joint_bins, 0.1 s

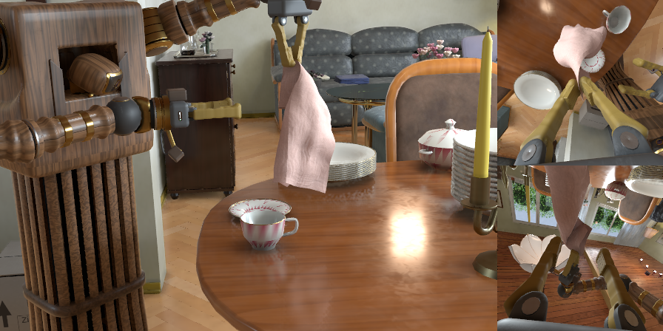R joints 63 27 92 119 -21 32 84, 437 120 246, 52 86 -1, -86 52 0, 60. L joints 116 42 81 89 -72 -98 44, 500 240 332, 0 0 -100, -5 -100 0, 2. Torso joints 398. Camera 1317 -727 450, -68 69 -26, 72 69 -4

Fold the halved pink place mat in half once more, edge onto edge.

126 119 128 125 126 141 125 153 129 127 127 128 128 128 132 1 128
